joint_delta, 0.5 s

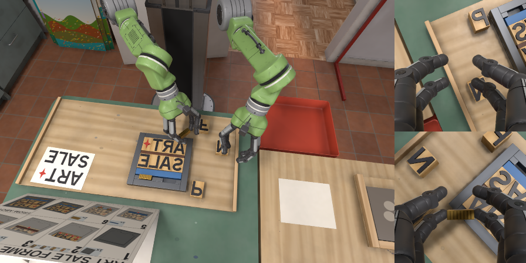R joints -34 -22 74 50 33 -86 101, 495 123 90, 34 38 -86, 74 -67 0, 33, tips 18 -24 147, 18 24 147, -18 26 147, -18 -26 147. L joints 19 -29 82 53 52 -102 79, 552 273 123, 45 -21 -87, -42 -91 0, 31, tips 18 23 146, 18 -24 146, -18 -23 146, -18 24 147. Torso joints 782. Base. Camera 834 180 751, -47 -3 -88, -12 99 3

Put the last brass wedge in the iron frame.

R517820332274262562904501t500500500i500500500m500494498r500506498 L500498501501501500500500t500500500i500500500m500500500r500501500 B500500500
